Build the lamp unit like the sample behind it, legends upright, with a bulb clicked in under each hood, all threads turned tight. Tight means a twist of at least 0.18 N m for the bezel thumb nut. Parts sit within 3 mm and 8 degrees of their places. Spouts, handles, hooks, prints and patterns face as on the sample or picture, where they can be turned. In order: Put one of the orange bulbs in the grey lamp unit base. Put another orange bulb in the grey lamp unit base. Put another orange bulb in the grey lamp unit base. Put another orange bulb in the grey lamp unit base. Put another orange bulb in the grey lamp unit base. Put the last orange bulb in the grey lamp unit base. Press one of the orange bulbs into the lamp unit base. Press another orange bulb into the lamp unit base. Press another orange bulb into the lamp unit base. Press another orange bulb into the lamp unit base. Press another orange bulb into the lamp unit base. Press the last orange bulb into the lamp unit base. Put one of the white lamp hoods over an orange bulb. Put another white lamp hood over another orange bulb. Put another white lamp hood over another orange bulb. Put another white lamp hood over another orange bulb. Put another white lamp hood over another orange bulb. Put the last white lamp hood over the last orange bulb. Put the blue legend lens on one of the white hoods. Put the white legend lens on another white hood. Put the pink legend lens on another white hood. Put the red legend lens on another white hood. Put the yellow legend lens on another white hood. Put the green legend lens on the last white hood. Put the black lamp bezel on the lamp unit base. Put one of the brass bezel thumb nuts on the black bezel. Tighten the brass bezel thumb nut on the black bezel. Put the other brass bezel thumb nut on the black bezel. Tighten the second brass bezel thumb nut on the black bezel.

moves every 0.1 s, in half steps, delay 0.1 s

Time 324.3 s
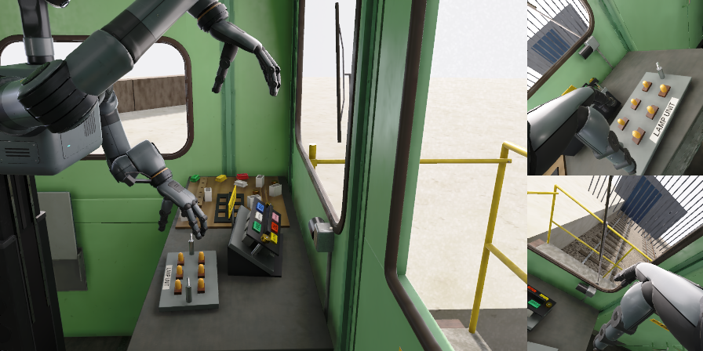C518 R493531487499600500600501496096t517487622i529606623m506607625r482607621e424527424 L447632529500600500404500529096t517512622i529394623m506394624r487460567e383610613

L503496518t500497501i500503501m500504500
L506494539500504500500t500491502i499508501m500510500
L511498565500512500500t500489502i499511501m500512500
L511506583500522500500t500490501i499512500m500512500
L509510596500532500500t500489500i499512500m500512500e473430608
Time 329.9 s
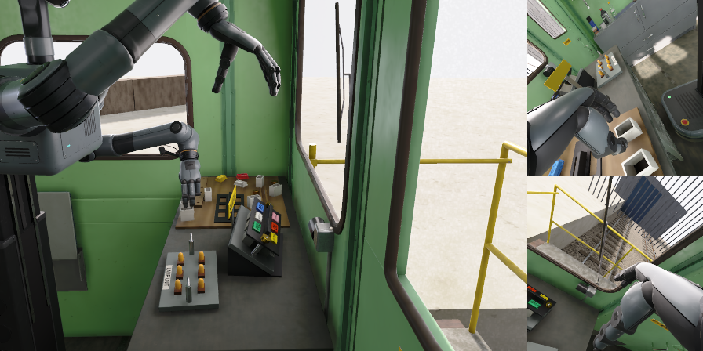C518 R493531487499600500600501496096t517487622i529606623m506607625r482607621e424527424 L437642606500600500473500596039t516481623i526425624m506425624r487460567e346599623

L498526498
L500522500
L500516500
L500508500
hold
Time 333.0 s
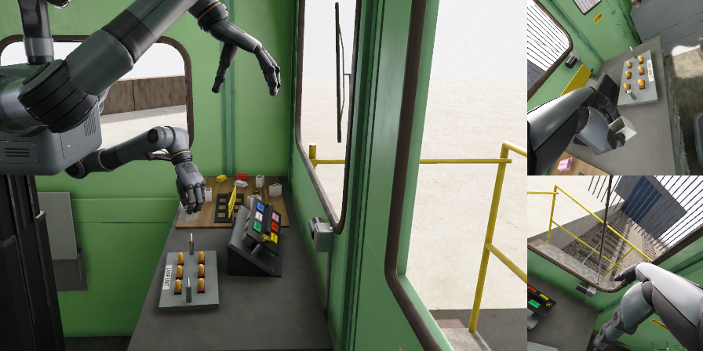C518 R493531487499600500600501496096t517487622i529606623m506607625r482607621e424527425 L447631567500600500433500574021t516473623i525435624m506436624r487459557e351609606

L524472411500462500500e543520463
L522472411502462500500e558516481
L522476411502462500500e576514492
L524478411500462498500e590512494
L524486409498462498500e597506488
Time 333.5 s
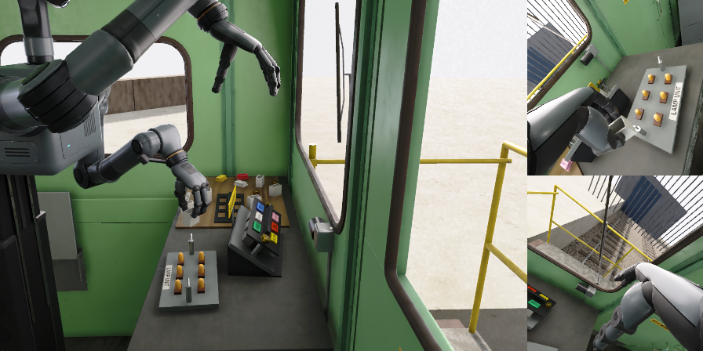C518 R493531487499600500600501496096t517487622i529606623m506607625r482607621e424527424 L453623540500600501410499544021t516473623i525435624m506436624r486457556e370615597

L524492407498462500500e604500477
L524502407498462500500e606492467
L524510407500462500500e603486459
L524518409500462500500e582482442
L524524411498462500500e550484421
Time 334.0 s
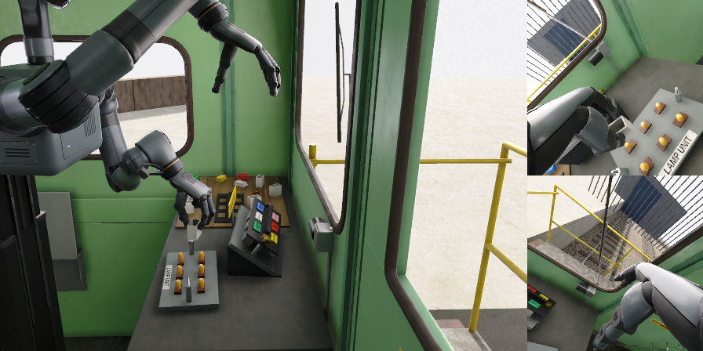C518 R493531487499600500600501496096t517487622i529606623m506607625r482607621e424527424 L460623515500600501400500510021t516473623i525435624m506436624r486457556e396613586

L521530414498468500500e540482423
L517532418498476498500e553474441
L514534439500486498500e552474469
L510532464e541480489
L506526485498498500500e525488502
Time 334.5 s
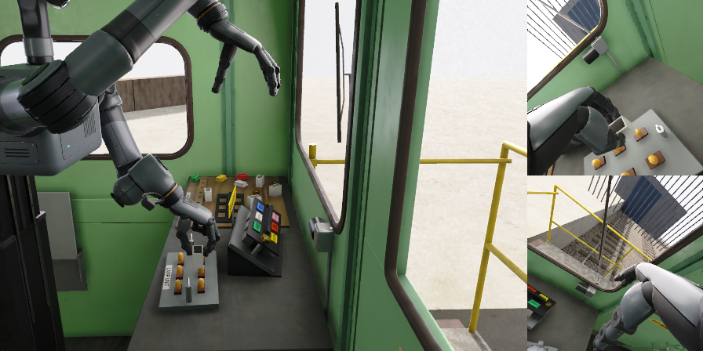C518 R493531486499600500600501496096t517487622i529606623m506607625r482607621e424527424 L465632495500600501401500487021t516473623i525435624m506436624r486457556e408607573

L502516498e513494508
L498510502e507498507
L498508500
hold
hold
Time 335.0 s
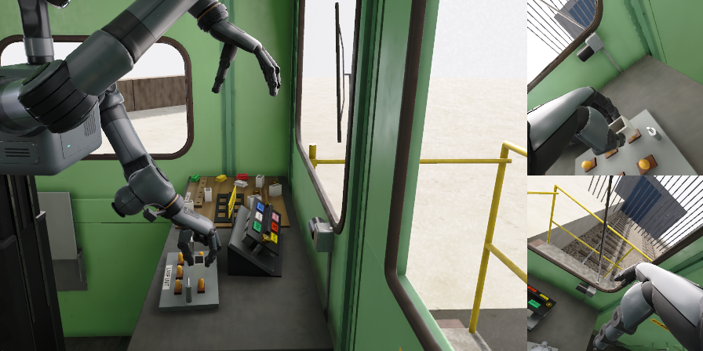C518 R493531487499600500600501496096t517487622i529606623m506607625r482607621e424527424 L465636494500600500401500486021t516473623i525435624m506436624r486457556e410606574

hold
hold
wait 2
L500502500500502500500
L502504500500504498500
L502506502500504498500
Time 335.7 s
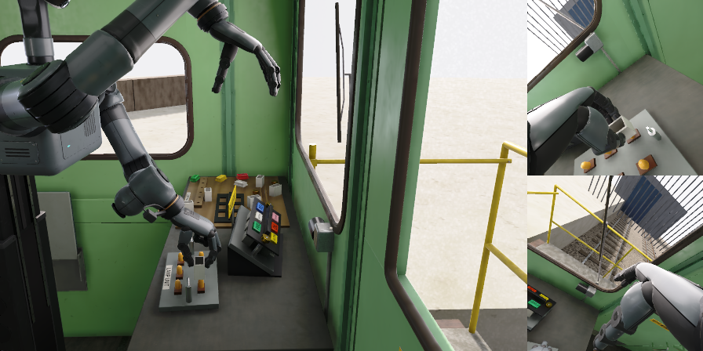C518 R493531487499600500600501496096t517487622i529606623m506607625r482607621e424527424 L465636494500600500401500487021t516473623i525435624m506436624r486457556e410606574

L502506502500504498500
L500512500
L500518500
L500522500
L500524500
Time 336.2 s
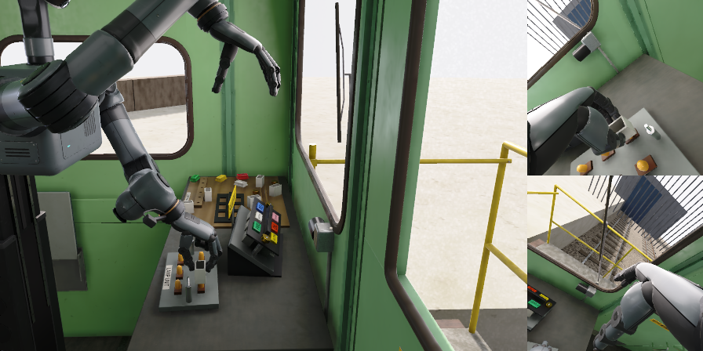C518 R493531487499600500600501496096t517487622i529606623m506607625r482607621e424527424 L466640494501600500401501490021t516473623i525435624m506436624r486457556e410607576

L500520500
L500514500
hold
hold
hold
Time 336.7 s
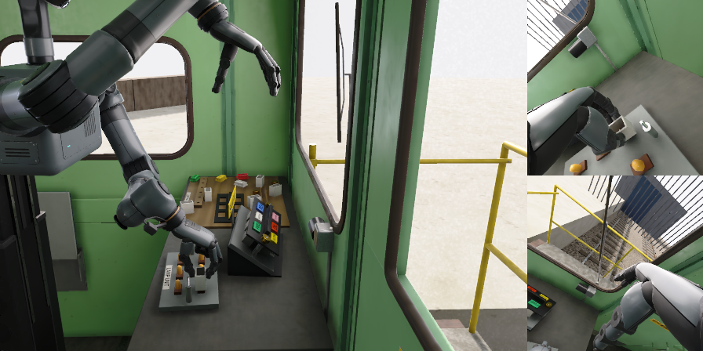C518 R493531487499600500600501496096t517487622i529606623m506607625r482607621e424527424 L466643494501600500401501489021t516473623i525435624m506436624r486457556e409607576

L500502500
L500504500
L500506500
L500506500
L498508500
L498508500
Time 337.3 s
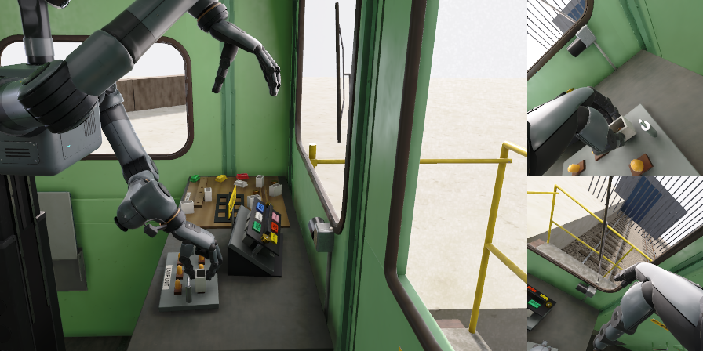C518 R493531487499600500600501496096t517487622i529606623m506607625r482607621e424527424 L466645494501600500401501489021t516473623i525435624m506436624r486457556e409607576

L500510500
L500510500
L500506500
L500506502
L500500500
hold
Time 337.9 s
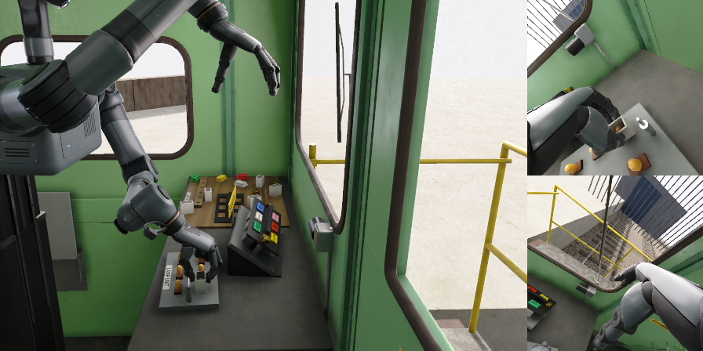C518 R493531487500600500600500496096t517487622i529606623m506607625r482607621e424527424 L466646494502600499401502490021t516473623i525435624m506436624r486457556e408607576

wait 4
Lt502491498i500504499m500504499
Lt500498500i500501500m500501500
Lt500501500i500499500m500499500
Lt500501500i500498500m500498500
Lt500502500i500498500m500498500
Lt500502500i500497500m500497500
L500500502t500505500i501494500m500494500r500501503
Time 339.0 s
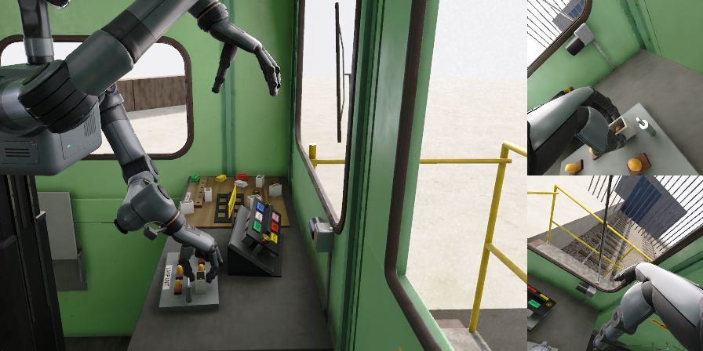C518 R493531487499600500600501496096t517487622i529606623m506607625r482607621e424527424 L466646494501600500401501489025t516475623i525433625m506434625r486457556e408607576

Lt500504500r500501505
Lm500496500r500501505
Lr500501505
L500492500m500499500r500501505
L500474502r500501504
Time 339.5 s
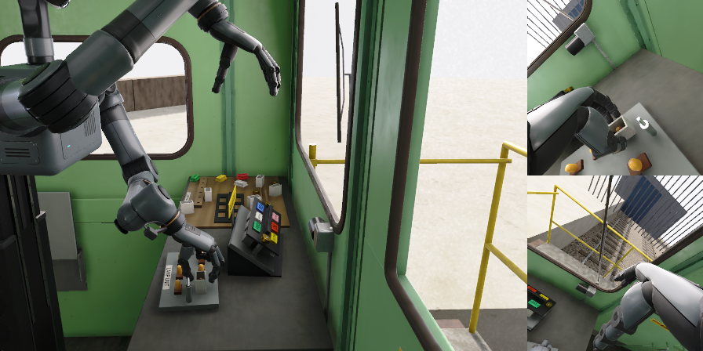C518 R493531487499600500600501496096t517487622i529606623m506607625r482607621e424527424 L466646494501600500401501489035t516479623i526427625m506428625r487458562e408607576

L502450510r500501503
L506430523r500501502
L510416539500496500500
L512408551500494500500
L515404556500492500500e519492517
